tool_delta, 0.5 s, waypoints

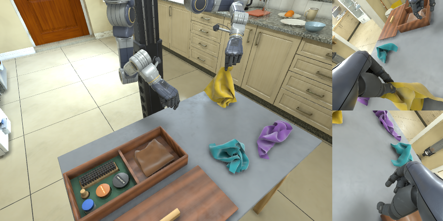R 0 527 652, 0 100 0, 92 0 -39, 22, tips 15 21 125, 16 73 125, 6 44 74, -10 40 66, -22 39 60. L 287 442 832, -4 99 -13, 30 14 94, 0, tips 14 -35 127, 17 -48 124, 7 -45 63, -10 -43 56, -22 -42 51. Base. Camera 654, -2 65 76, 100 3 0

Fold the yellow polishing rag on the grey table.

R500500500t500500499i500500500m500500500r500500499l500500500 L516464460507500495501t503472491i504518491m500500500r500500500l500500500 B500500500
